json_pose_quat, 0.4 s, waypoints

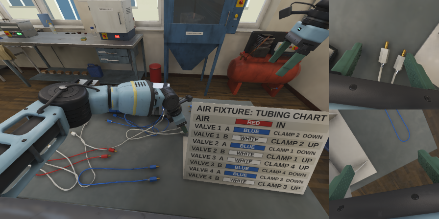R 621 -363 1189, 6 17 -98, 95 -31 0, 110. L 559 -50 889, 13 -36 -93, -93 -37 1, 73. Base. Head 5 44. Camera 169 7 1369, 72 6 -69, 9 -100 0
{"right": {"position": [0.621, -0.363, 1.189], "rotation": [0.052, -0.805, -0.587, -0.073], "gripper": 0.110}, "left": {"position": [0.559, -0.050, 0.889], "rotation": [0.112, 0.811, -0.552, 0.157], "gripper": 0.073}, "base": [0.000, 0.000, 0.000], "head": [0.087, 0.768]}

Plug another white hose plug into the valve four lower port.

{"right": {"position": [0.621, -0.363, 1.190]}, "left": {"position": [0.557, -0.050, 0.902], "rotation": [0.109, 0.811, -0.553, 0.160], "gripper": 0.031}, "head": [0.089, 0.766]}
